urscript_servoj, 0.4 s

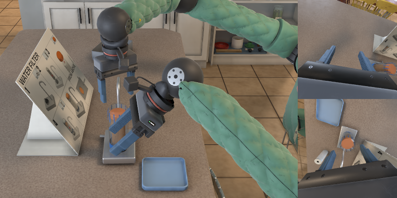R joints 114 4 -94 71 -67 95 -53, 804 202 222, 0 0 -100, 86 50 0, 76. L joints 93 68 -66 112 -112 84 45, 797 447 247, 70 5 -71, 7 -100 0, 72. Torso joints 530. Camera 749 1159 781, -3 -86 -52, -100 3 1
servoj([1.9858, 0.0763, -1.6413, 1.2425, -1.1745, 1.6633, -0.9279]) # right
rq_move(79) # right
servoj([1.6257, 1.1885, -1.1449, 1.9489, -1.9521, 1.4578, 0.7837]) # left
rq_move(88) # left
set_torso([0.530])

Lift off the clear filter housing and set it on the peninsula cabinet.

servoj([1.9727, 0.0812, -1.6472, 1.2586, -1.1843, 1.6488, -0.9206]) # right
